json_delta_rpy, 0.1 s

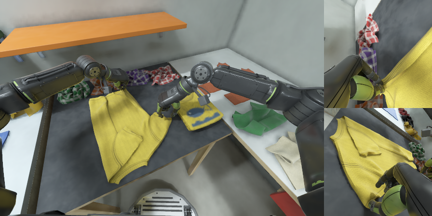R 428 -14 51, 0 3 -100, -11 99 3, 17, tips 14 25 124, 15 70 126, 6 44 74, -10 40 66, -21 39 59. L 615 222 41, 29 20 -93, -59 81 -1, 0, tips 14 -40 125, 17 -52 126, 6 -45 63, -10 -43 56, -22 -42 51. Base. Camera 101 2 472, 66 1 -75, 2 -100 0

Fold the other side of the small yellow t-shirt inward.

{"right": {"rotation": {"roll": 0.0, "pitch": 0.0, "yaw": -0.2}, "thumb": {"thumb_x": 1.0, "thumb_y": 0.5, "thumb_z": 0.0}}}
